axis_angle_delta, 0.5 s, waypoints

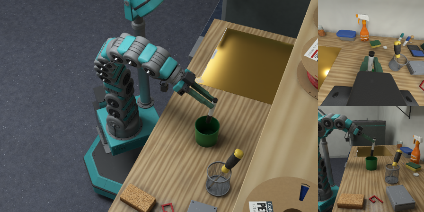R 543 211 1093, 60 60 -52, 70 -71 -1, 16. Camera 1454 -283 2317, -61 20 -77, 36 93 -4

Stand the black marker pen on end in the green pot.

position: 1.3 0.8 -7.0; rotation: -0.45 0.72 -0.53 8.2; gripper: 0.0
